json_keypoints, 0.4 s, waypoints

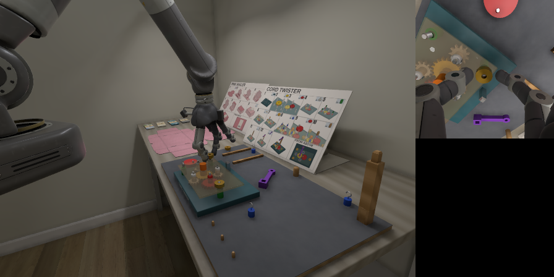R 518 -168 90, 0 -2 -100, 100 -2 0, 35, tips 0 -30 176, 30 125 157, 0 28 178, -30 123 159. Base. Camera -63 -547 374, 79 52 -32, 53 -85 -8
{"arm": {"points": [517.2, -165.2, 210.4, 490.3, -167.1, 90.4, 544.9, -168.2, 90.5], "thumb": [0.0, -30.3, 175.9], "index": [30.3, 124.8, 156.9], "middle": [0.0, 27.6, 178.4], "ring": [-30.3, 122.6, 159.0]}, "base": [0.0, 0.0, 0.000]}

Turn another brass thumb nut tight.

{"arm": {"points": [518.1, -168.0, 210.5, 496.1, -167.1, 90.6, 539.7, -168.4, 90.5], "thumb": [0.0, -25.8, 175.9], "index": [30.3, 124.7, 157.3], "middle": [0.0, 22.1, 178.4], "ring": [-30.3, 124.8, 156.8]}, "base": [-0.1, 0.0, -0.001]}
